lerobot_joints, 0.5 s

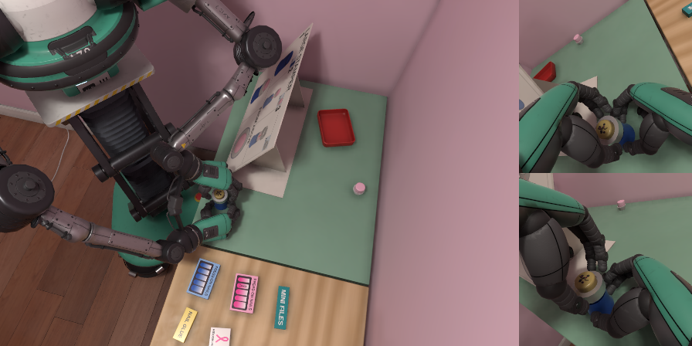R joints 71 6 -137 55 -152 -40 -72, 372 103 19, -62 51 -60, 63 77 0, 31, tips 15 23 124, 24 69 125, 7 69 125, -10 43 56, -22 41 51. L joints 52 31 -91 108 25 -107 134, 367 107 64, -1 -1 -100, -57 -82 1, 47, tips 15 -15 124, 24 -77 125, 6 -77 125, -10 -40 62, -21 -39 57. Torso joints 359. Base. Camera 723 -54 939, -35 29 -89, 62 79 2
{"right_j1.pos": 70.7, "right_j2.pos": 5.9, "right_j3.pos": -136.9, "right_j4.pos": 54.9, "right_j5.pos": -151.6, "right_j6.pos": -40.0, "right_j7.pos": -71.9, "right_grip.pos": 32, "right_thumb_x.pos": 15.5, "right_thumb_y.pos": 22.7, "right_thumb_z.pos": 124.3, "right_index_x.pos": 24.1, "right_index_y.pos": 68.9, "right_index_z.pos": 125.5, "right_middle_x.pos": 6.7, "right_middle_y.pos": 68.7, "right_middle_z.pos": 125.4, "right_ring_x.pos": -9.8, "right_ring_y.pos": 42.9, "right_ring_z.pos": 56.1, "right_little_x.pos": -21.8, "right_little_y.pos": 41.3, "right_little_z.pos": 51.0, "left_j1.pos": 51.8, "left_j2.pos": 30.7, "left_j3.pos": -91.1, "left_j4.pos": 107.6, "left_j5.pos": 25.0, "left_j6.pos": -107.0, "left_j7.pos": 134.3, "left_grip.pos": 49, "left_thumb_x.pos": 14.9, "left_thumb_y.pos": -15.4, "left_thumb_z.pos": 124.3, "left_index_x.pos": 24.1, "left_index_y.pos": -77.1, "left_index_z.pos": 125.4, "left_middle_x.pos": 5.7, "left_middle_y.pos": -77.2, "left_middle_z.pos": 124.8, "left_ring_x.pos": -9.7, "left_ring_y.pos": -40.1, "left_ring_z.pos": 62.1, "left_little_x.pos": -21.4, "left_little_y.pos": -39.1, "left_little_z.pos": 56.7, "t1.pos": 358.6, "forward.pos": 0.0, "left.pos": 0.0, "turn_left.pos": 0.0}

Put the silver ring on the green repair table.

{"right_j1.pos": 70.3, "right_j2.pos": 5.6, "right_j3.pos": -137.0, "right_j4.pos": 54.3, "right_j5.pos": -151.7, "right_j6.pos": -40.2, "right_j7.pos": -71.8, "right_grip.pos": 17, "right_thumb_x.pos": 17.5, "right_thumb_y.pos": 48.7, "right_thumb_z.pos": 116.3, "right_index_x.pos": 22.1, "right_index_y.pos": 53.9, "right_index_z.pos": 120.5, "right_middle_x.pos": 5.7, "right_middle_y.pos": 57.6, "right_middle_z.pos": 121.4, "right_ring_x.pos": -10.0, "right_ring_y.pos": 42.8, "right_ring_z.pos": 55.9, "right_little_x.pos": -21.1, "right_little_y.pos": 40.5, "right_little_z.pos": 51.7, "left_j1.pos": 62.9, "left_j2.pos": 49.0, "left_j3.pos": -106.5, "left_j4.pos": 121.2, "left_j5.pos": 13.2, "left_j6.pos": -67.6, "left_j7.pos": 94.7, "left_grip.pos": 49, "left_thumb_x.pos": 15.3, "left_thumb_y.pos": -15.9, "left_thumb_z.pos": 124.3, "left_index_x.pos": 24.0, "left_index_y.pos": -77.3, "left_index_z.pos": 125.4, "left_middle_x.pos": 6.7, "left_middle_y.pos": -77.2, "left_middle_z.pos": 124.8, "left_ring_x.pos": -9.7, "left_ring_y.pos": -40.0, "left_ring_z.pos": 65.3, "left_little_x.pos": -21.4, "left_little_y.pos": -39.1, "left_little_z.pos": 58.7, "t1.pos": 359.0, "forward.pos": 0.0, "left.pos": -0.1, "turn_left.pos": 0.0}
